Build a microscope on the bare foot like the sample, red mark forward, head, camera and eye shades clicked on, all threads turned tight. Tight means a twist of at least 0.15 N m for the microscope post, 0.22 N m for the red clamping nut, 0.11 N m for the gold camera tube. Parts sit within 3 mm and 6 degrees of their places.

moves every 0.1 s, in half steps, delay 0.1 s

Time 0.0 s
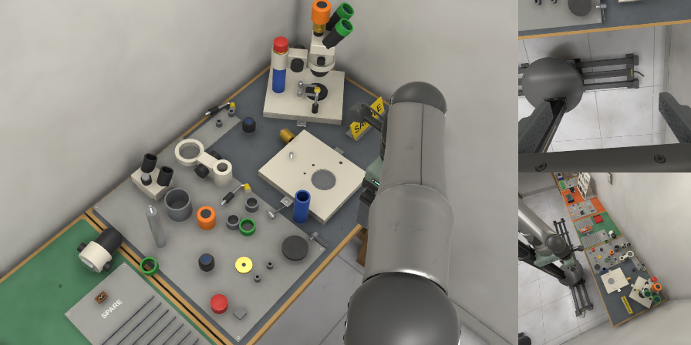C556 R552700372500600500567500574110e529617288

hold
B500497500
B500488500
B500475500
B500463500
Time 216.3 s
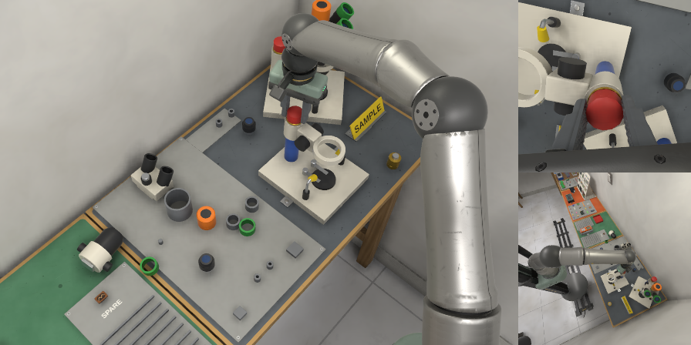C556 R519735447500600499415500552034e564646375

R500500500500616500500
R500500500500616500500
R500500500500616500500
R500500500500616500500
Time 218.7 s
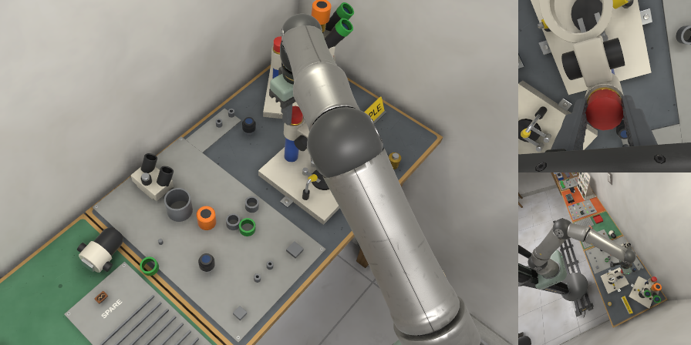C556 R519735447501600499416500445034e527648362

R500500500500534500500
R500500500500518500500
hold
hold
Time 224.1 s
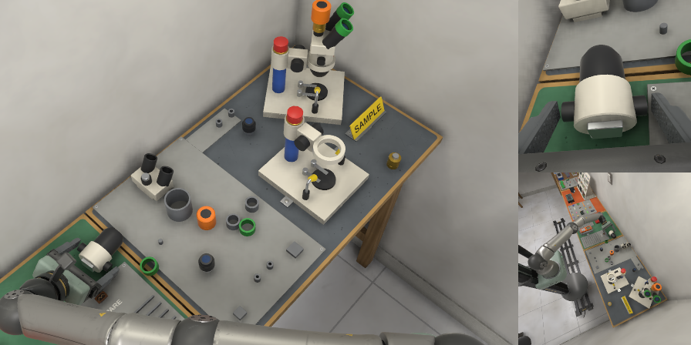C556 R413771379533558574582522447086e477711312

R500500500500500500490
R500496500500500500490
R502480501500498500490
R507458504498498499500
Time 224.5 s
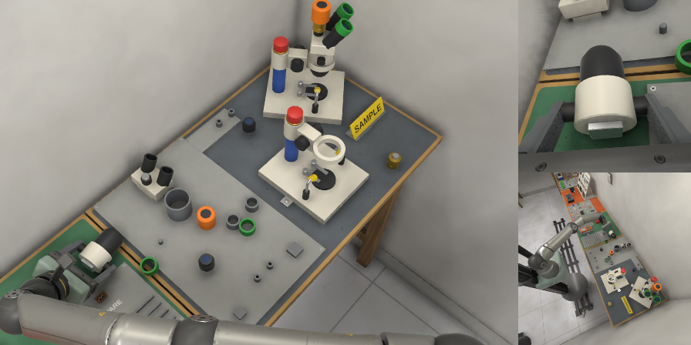C556 R413771379533558574582521446079e477711312

R524450510490492497500
R542454519482486495500
R562452527474482494500e529354497
R581448534466476492500
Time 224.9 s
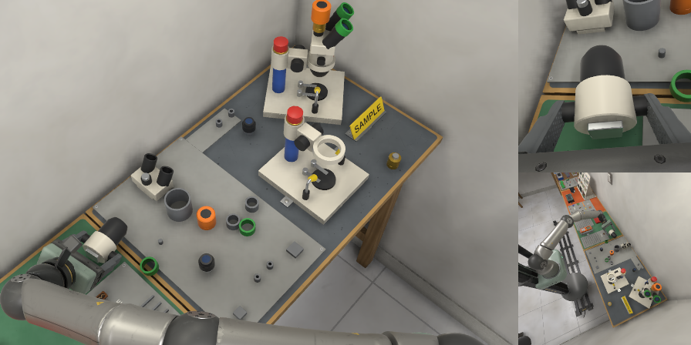C556 R418762382530563572585516451079e478691307

R593446538462472490500
R591448533462474490500
R586448534465476489500
R585448536464474491500
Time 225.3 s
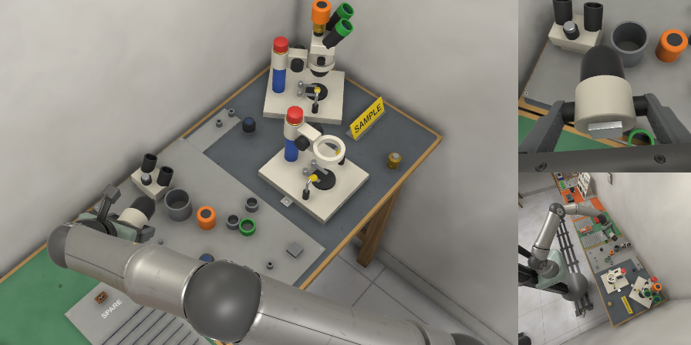C556 R436751389521579557594499467079e490659314

R586448534464474491500
R587448535464474491500
R587450535462474490500
R589452536462474490500
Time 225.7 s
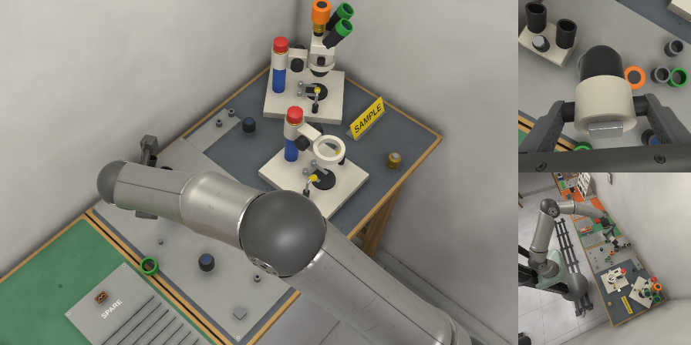C556 R455740397517591538598487489079e508641327

R591456537464474491500
R595460537464472491500
R597466538463472488500
R597472538463474488500
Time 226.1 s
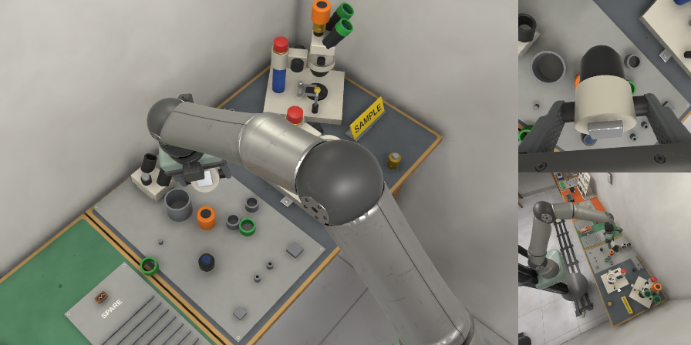C556 R475730405517597515597481514079e524633339

R599476539462474490500
R601480540462474490500
R600482542464472491500
R602482543464472491500
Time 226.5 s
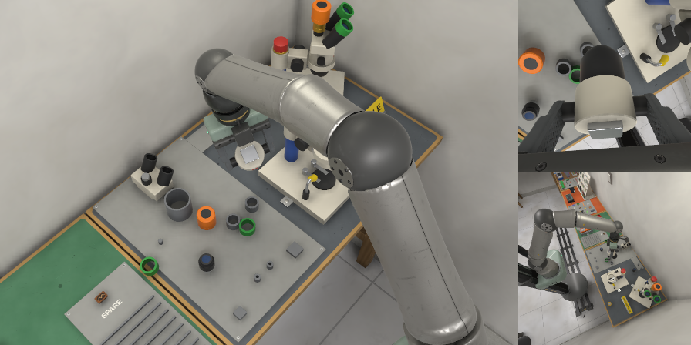C556 R497725413524597491590481539079e533635350

R606482543462472490500
R612480545461472489500
R610480544462472490500
R603482541466474492500
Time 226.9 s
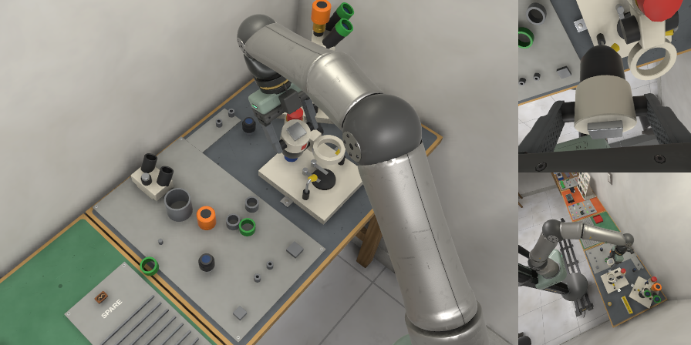C556 R521721422535589470578490561079e539641363

R572496530474480494500
R540514518485488495500
R515518505495494497500
hold
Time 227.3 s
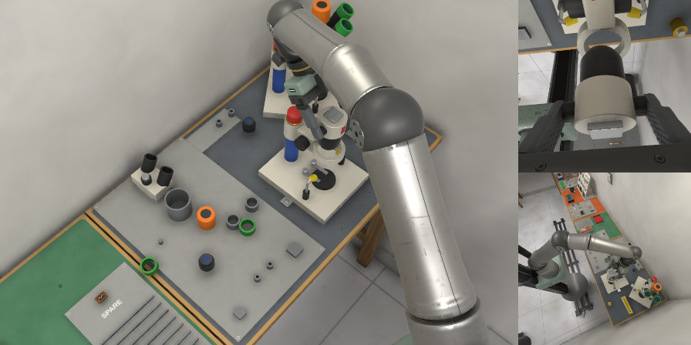C556 R537720429544580459568500573079e543648372

R500500500500500500500
hold
hold
R500504500502500501500
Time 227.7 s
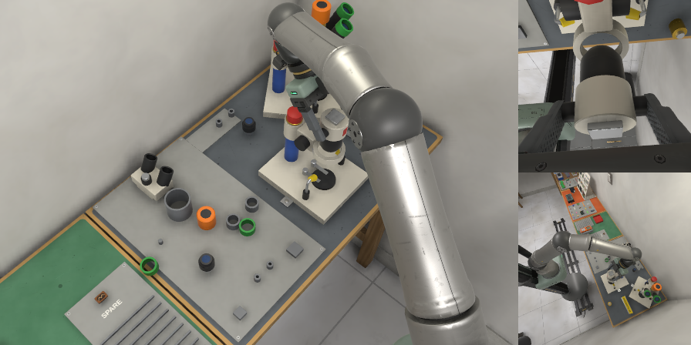C556 R538722429544580459568501574079e543649372

R497514501504500502500
R496518500503500504500
R496518498503500504500
R500512500
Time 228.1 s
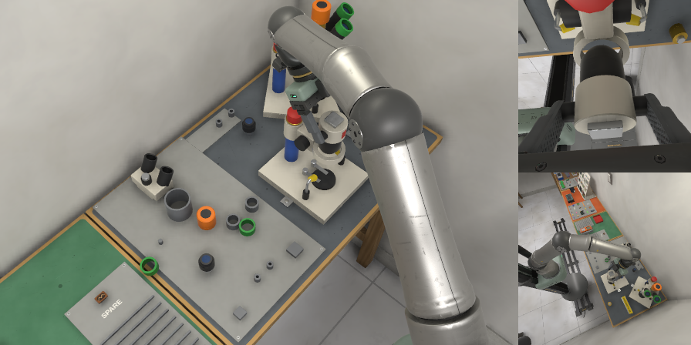C556 R537724429543581460568500574079e543649372

R500504500502500501500
hold
hold
hold
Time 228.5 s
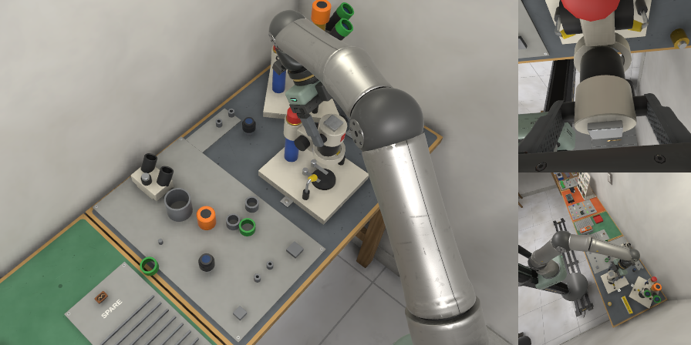C556 R538726429542582461568500574079e543648372

R499502502
R500506500
R500508500
R497510501
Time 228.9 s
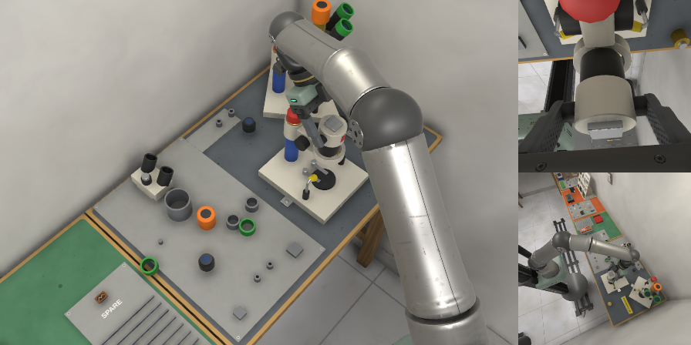C556 R538727429543582461568500574079e543649372

R497510501
R497510501
R497506501
hold
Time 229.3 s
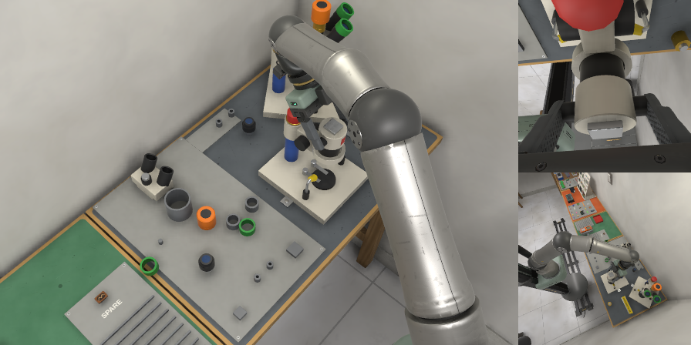C556 R538729429543582461568500574079e542650373

hold
R496500500
R496510500
R496520500
R497522501
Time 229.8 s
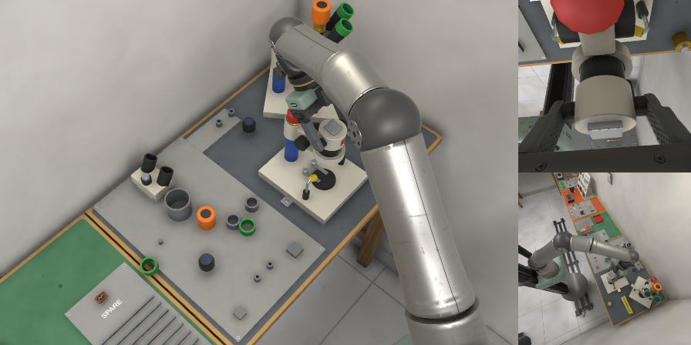C556 R538730429543582461568500574079e542650373

R497518501
R497510501
hold
hold
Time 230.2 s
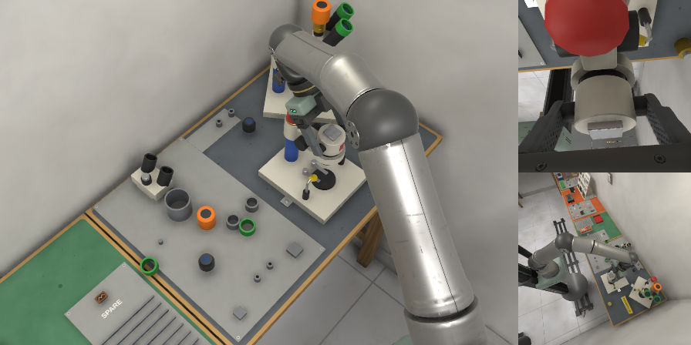C556 R538734429543582461568500574079e542651374

R497500501
R497504501
R497508501
R497510501
R497508501
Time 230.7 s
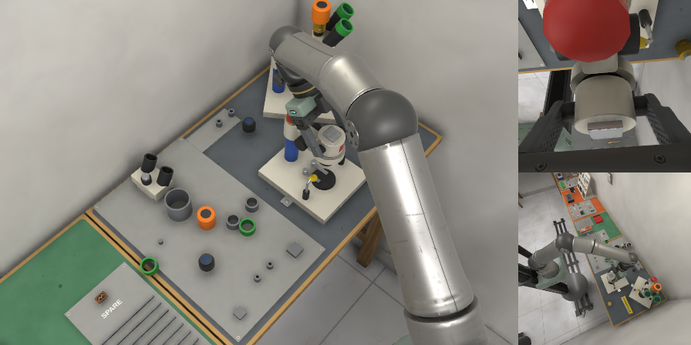C556 R538736429543582461568500574079e542652374

R497504501
R497502501
hold
hold
R500498500500500500500
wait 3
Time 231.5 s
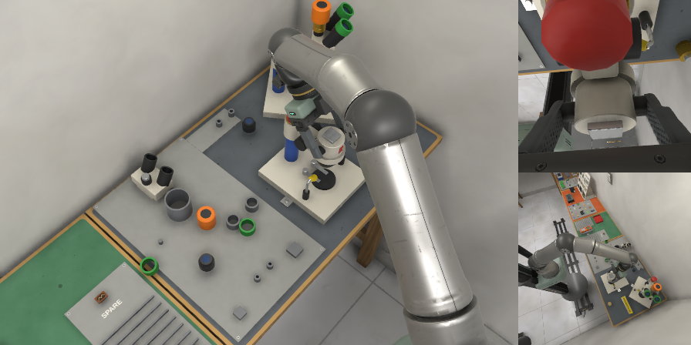C556 R538737429543581461568500574079e542652374

R500500500500500500515
hold
hold
hold
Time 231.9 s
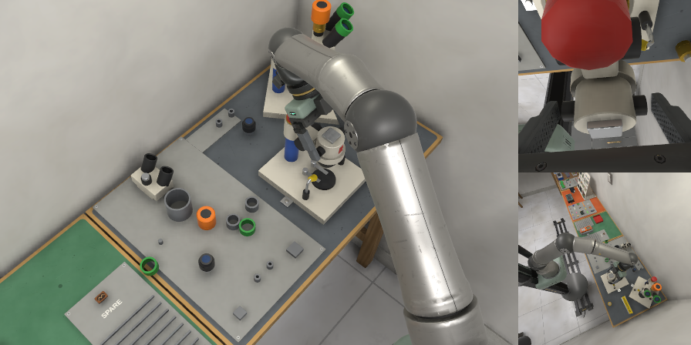C556 R538736429543582461568500574094e542652374

R496494504
R485478512
R468462515501496503500
R444452510501486507500
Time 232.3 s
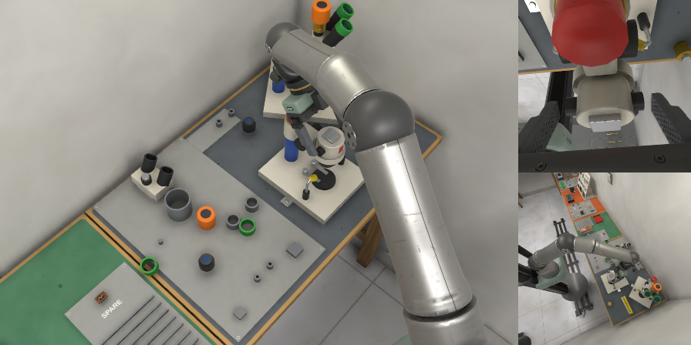C556 R535733431543582461567500574094e541653375

R422460490498474513500
R405490461498460517500
R397516441498450521500
R390524438499446524500
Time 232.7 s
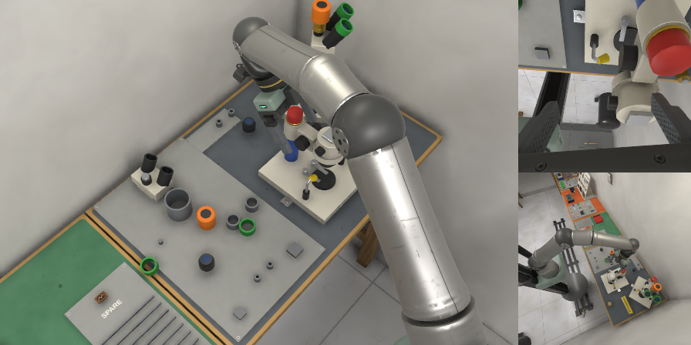C556 R518728426542586471548507588094e537650370

R388528447498444526500
R380532462498444526500
R377536478498444526500
R373538494498444526500
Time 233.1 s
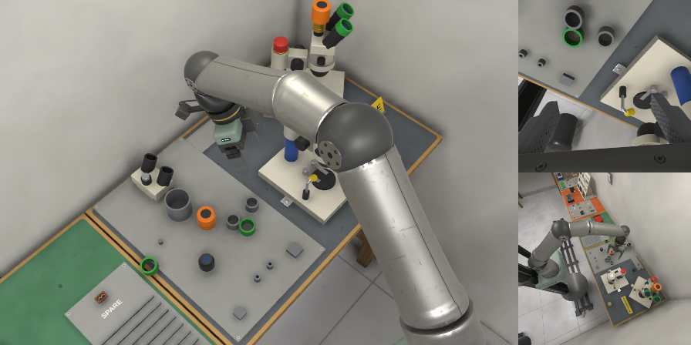C556 R492735416534593486505513599094e531646363

R374538506499444524500
R374540514499446524500
R373540521499448524500
R374540523499448524500
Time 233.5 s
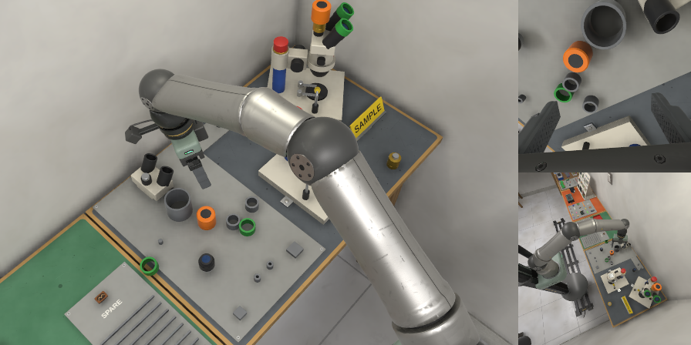C556 R464743418520598496462511592094e521656365

R377540521499448524500
R384538520500452522500
R409536516500462518500
R447538511501478512500
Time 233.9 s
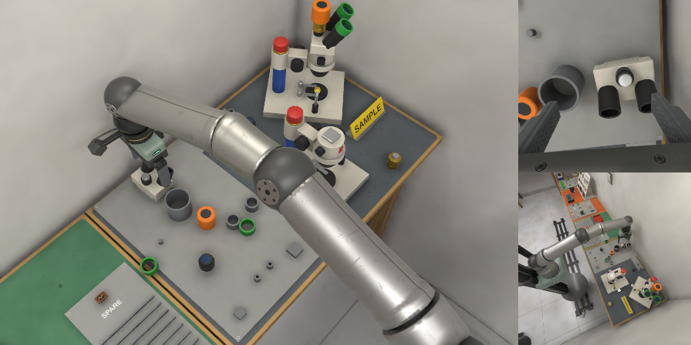C556 R438751422504600500429503571094e509678368

R478532507501490507500
R494516504
hold
hold
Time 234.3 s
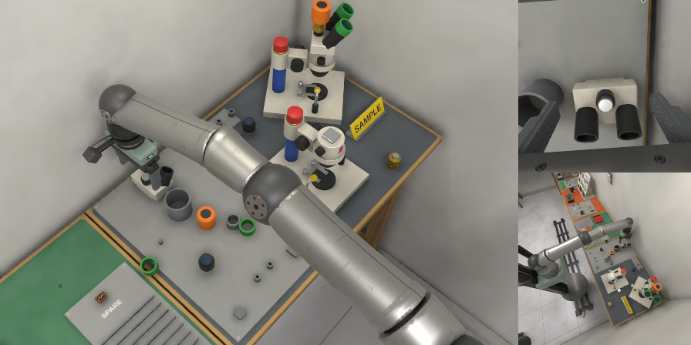C556 R433757423500600500424500565094e505689368

hold
hold
R505520507500500500496
R510542512
R508560511498500499500
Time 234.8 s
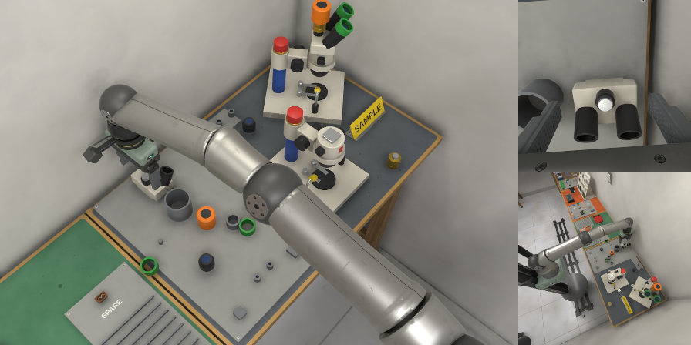C556 R434758423500600500424500565090e505689368

R506564505
R501554503
R502534501
R500518500
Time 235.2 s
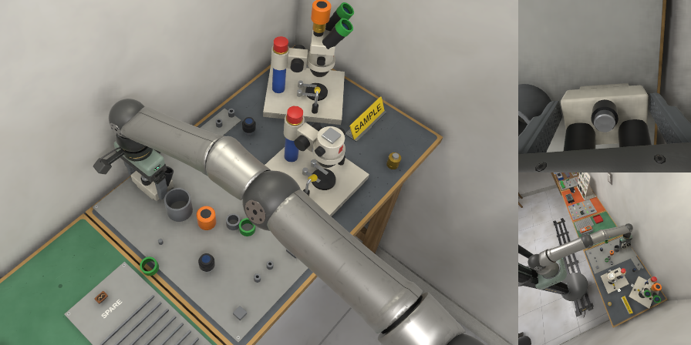C556 R435771425500600499424501565090e504697369

hold
hold
hold
R500500500500500500460
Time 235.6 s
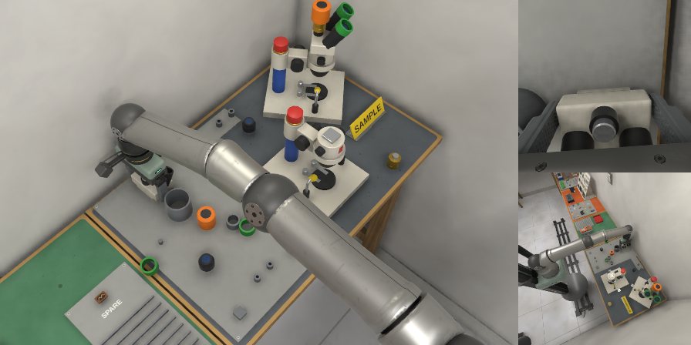C556 R435773425500600500424501565090e504698369

R500500500500500500460
R500500500500500500460
R500500500500500500490
R502490501500500500490
R504470502500500500490
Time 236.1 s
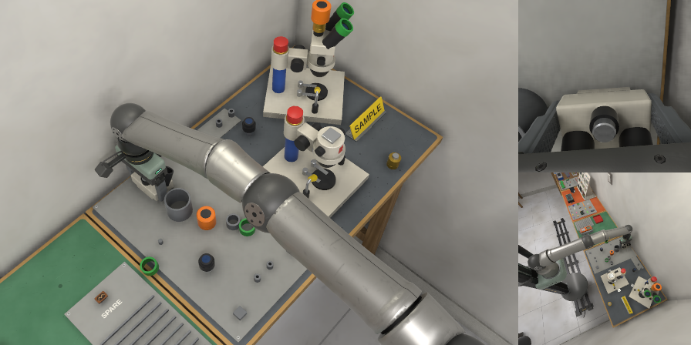C556 R435773425500600500424501565083e504698369

R507450504
R508440502
R510440503500502500500
R516442504500506500500
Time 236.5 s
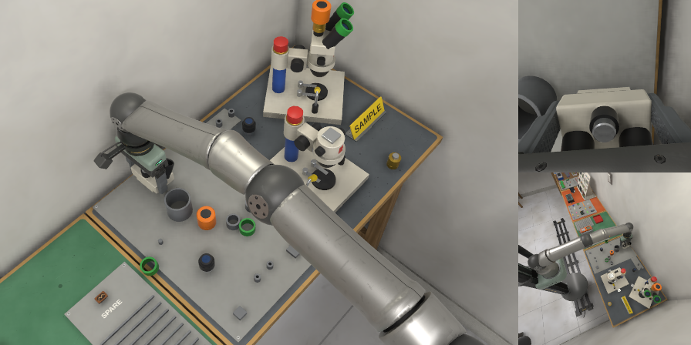C556 R436764426500600500424500565083e506691370

R535444506500514500500
R560448506500528500500
R583448504500540500500
R600444506501548498500
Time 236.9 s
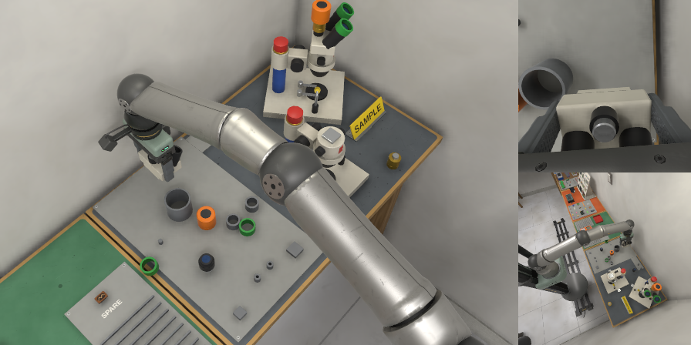C556 R444752426500600500433500574084e513676371

R606442507501552498500
R607442505498554499500e576412487
R609446506498554499500
R611448507501554498500
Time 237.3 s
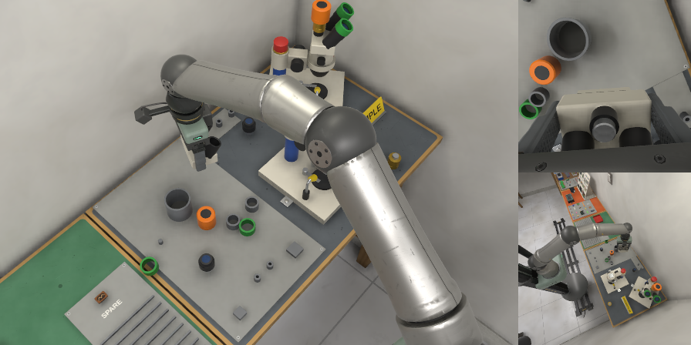C556 R467740428500600500466500594083e530653369

R611452507501552498500
R615456507498554499500
R614462509498554499500
R615466507501552498500
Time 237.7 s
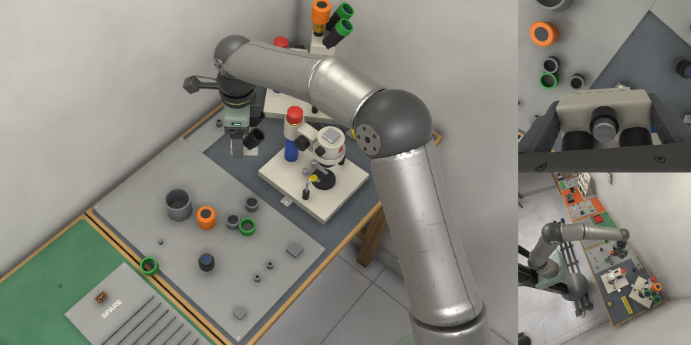C556 R492730429500600500507500600083e544639363

R617470508501552498500
R617472508500554500500
R611476507498550499500
R600478506498544499500
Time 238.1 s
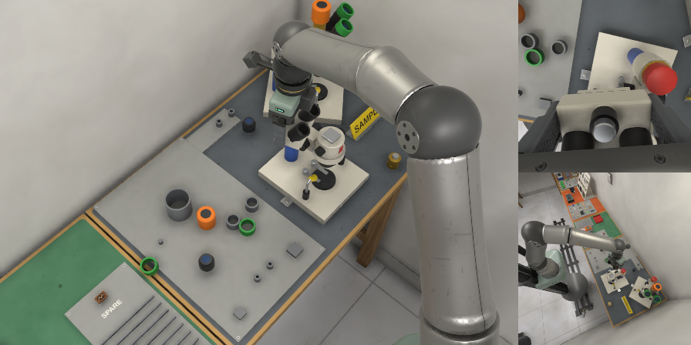C556 R517724430500600500546500589083e554630355

R576492505501534498500
R546510503501520498500
R517518502498508499500
hold
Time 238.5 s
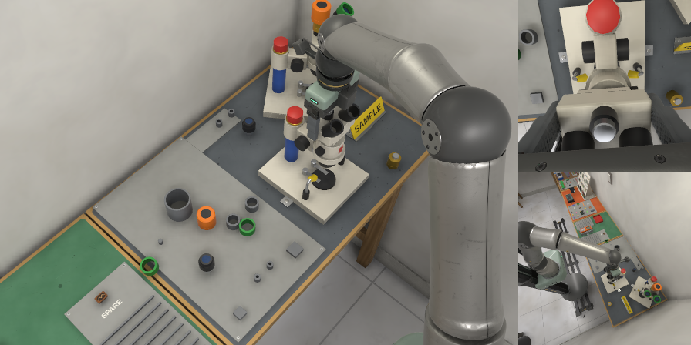C556 R534722431501600500567499574083e560627353

hold
hold
R500500500
R500502500502500501500
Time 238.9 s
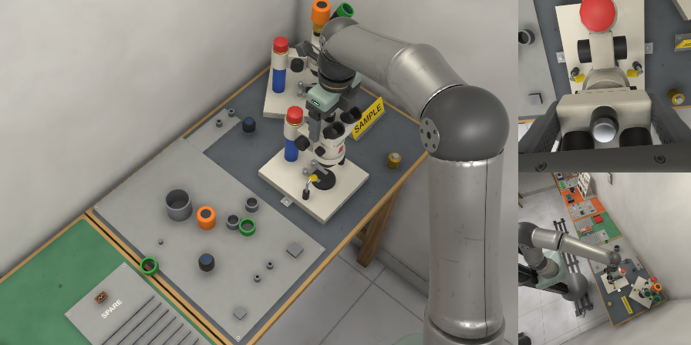C556 R535724431501600499568500573083e560627353

R499504502
R498506504501498503500
R498508504
R500508500
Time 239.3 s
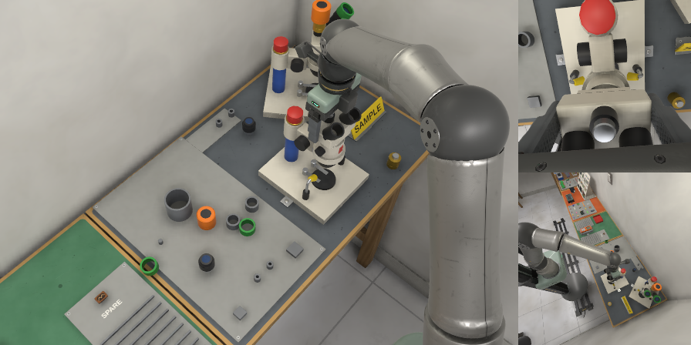C556 R534725432499600500567500574083e560628354

R500508500
R500508500
R501508498
R501506498
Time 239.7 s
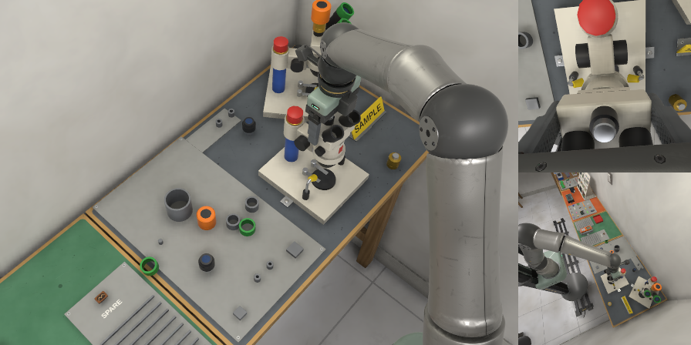C556 R534727432499600500567500574083e560628355

R500502500
R500498500
hold
hold
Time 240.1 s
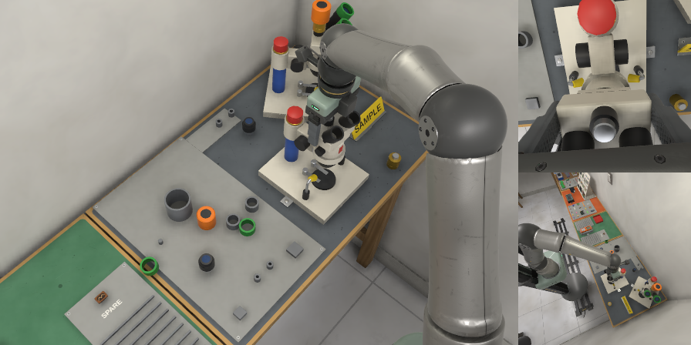C556 R534728432499600500567500574083e560628355

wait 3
R500504500
R500510500
R500516500
R500522500
R500528500
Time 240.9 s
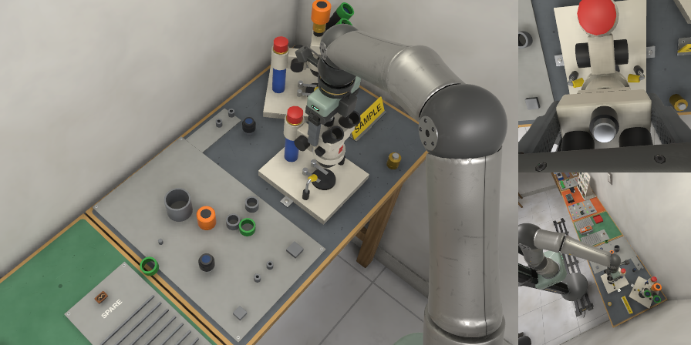C556 R535728432499600500567500574083e560628355

R500532500
hold
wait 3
R500522500
R500512500
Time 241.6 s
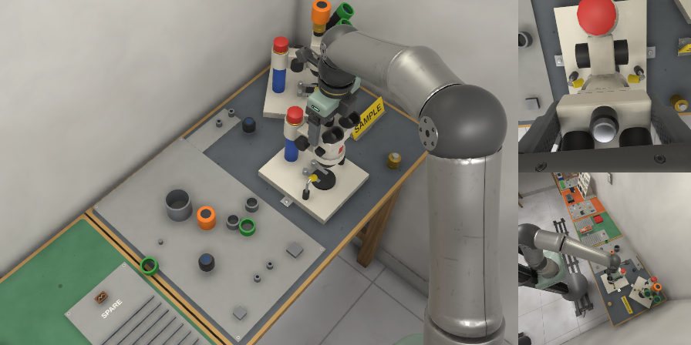C556 R535728432499600500567501574083e560629355

R500504500
R500500500
R500498500
hold
hold
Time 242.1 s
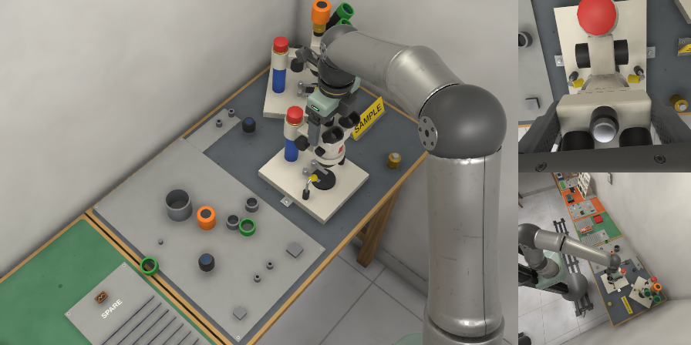C556 R534728432499600500567500574083e560629355

R500500500500500500514
hold
hold
hold
R500488500
